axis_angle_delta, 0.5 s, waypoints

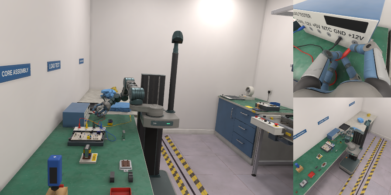R -253 -511 44, 45 -73 -51, -74 0 -67, 3, tips 0 -11 159, 44 0 157, 0 11 158, -32 0 157. Base. Camera 1808 -324 607, -97 14 -18, 13 99 6

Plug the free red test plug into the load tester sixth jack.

position: 0.2 -2.1 -0.8; rotation: 0.70 -0.14 0.70 6.3; gripper: 0.0; thumb: 0.0 0.3 -0.1; index: -0.1 0.0 0.1; middle: 0.0 -0.4 -0.2; ring: 0.0 0.0 0.0
